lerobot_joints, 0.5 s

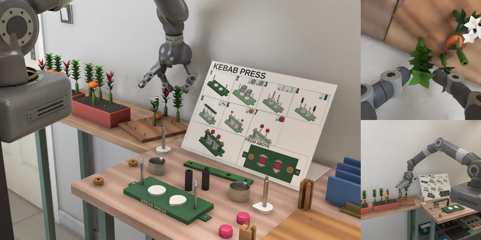R joints 11 62 19 65 -32 47 -104, 827 3 148, 25 5 -97, -19 98 0, 31, tips 0 -28 177, 30 124 157, 0 27 179, -30 124 157. Torso joints 934. Camera -544 -671 583, 85 41 -34, 44 -90 1
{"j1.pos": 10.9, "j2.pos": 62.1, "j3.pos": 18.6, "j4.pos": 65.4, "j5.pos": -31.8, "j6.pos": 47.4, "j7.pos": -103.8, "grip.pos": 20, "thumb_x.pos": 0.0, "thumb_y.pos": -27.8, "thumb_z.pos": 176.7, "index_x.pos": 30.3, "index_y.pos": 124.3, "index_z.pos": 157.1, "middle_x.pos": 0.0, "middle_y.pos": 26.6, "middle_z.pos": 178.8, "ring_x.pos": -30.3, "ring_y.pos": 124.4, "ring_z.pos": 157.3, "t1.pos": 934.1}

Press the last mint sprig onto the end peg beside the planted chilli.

{"j1.pos": 10.9, "j2.pos": 62.0, "j3.pos": 18.6, "j4.pos": 65.4, "j5.pos": -31.8, "j6.pos": 47.5, "j7.pos": -103.9, "grip.pos": 10, "thumb_x.pos": 0.0, "thumb_y.pos": -24.5, "thumb_z.pos": 175.5, "index_x.pos": 30.3, "index_y.pos": 113.6, "index_z.pos": 165.3, "middle_x.pos": 0.0, "middle_y.pos": 19.8, "middle_z.pos": 177.5, "ring_x.pos": -30.3, "ring_y.pos": 114.4, "ring_z.pos": 164.6, "t1.pos": 934.0}
